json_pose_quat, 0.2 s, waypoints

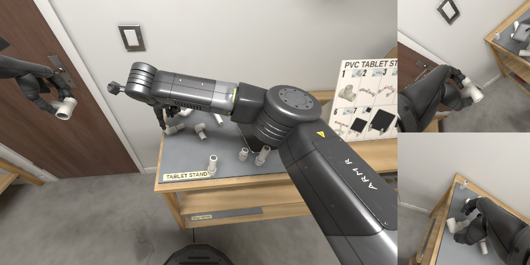R 567 126 77, 0 0 -100, 99 -15 0, 58, tips 15 10 125, 24 83 126, 6 83 125, -10 40 66, -21 39 60. L 484 388 202, 1 0 -100, -100 -1 -1, 30, tips 17 -20 125, 24 -68 125, 6 -62 123, -10 -43 56, -22 -42 51. Base. Head 0 35. Camera 169 3 408, 71 0 -71, 0 -100 0
{"right": {"position": [0.567, 0.126, 0.077], "rotation": [0.002, 0.759, 0.652, -0.001], "gripper": 0.058, "thumb": [0.015, 0.010, 0.125], "index": [0.024, 0.083, 0.126], "middle": [0.006, 0.083, 0.125], "ring": [-0.010, 0.040, 0.066], "little": [-0.021, 0.039, 0.060]}, "left": {"position": [0.484, 0.388, 0.202], "rotation": [0.002, -0.709, 0.705, -0.002], "gripper": 0.030, "thumb": [0.017, -0.020, 0.125], "index": [0.024, -0.068, 0.125], "middle": [0.006, -0.062, 0.123], "ring": [-0.010, -0.043, 0.056], "little": [-0.022, -0.042, 0.051]}, "base": [0.000, 0.000, 0.000], "head": [0.000, 0.610]}

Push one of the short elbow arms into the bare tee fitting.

{"right": {"position": [0.566, 0.125, 0.067], "index": [0.024, 0.084, 0.126]}, "left": {"rotation": [0.001, -0.710, 0.704, -0.002], "gripper": 0.016, "thumb": [0.018, -0.027, 0.124], "index": [0.023, -0.061, 0.124], "middle": [0.006, -0.064, 0.124], "ring": [-0.011, -0.043, 0.057], "little": [-0.021, -0.041, 0.052]}, "head": [-0.002, 0.611]}
